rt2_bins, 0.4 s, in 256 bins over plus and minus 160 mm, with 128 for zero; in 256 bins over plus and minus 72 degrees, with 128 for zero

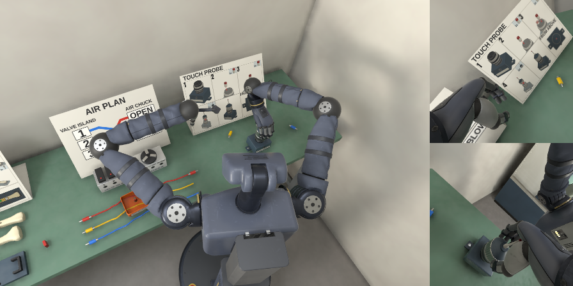R 459 -166 125, 0 0 -100, -87 -49 0, 51, tips 15 14 124, 21 81 125, 4 80 126, -13 73 122, -28 75 109. L 485 150 192, 0 0 -100, -100 2 0, 23, tips 15 -28 124, 23 -65 126, 6 -66 126, -10 -41 66, -21 -39 60. Base. Camera -262 183 1170, 53 -10 -84, -10 -99 5

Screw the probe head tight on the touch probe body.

0 128 128 127 128 128 128 105 128 125 128 128 130 128 128 131 128 128 130 128 128 130 128 128 128 128 128 128 128 195 128 128 128 128 128 128 128 128 128 128 128 128 128 128 128 128 128 128
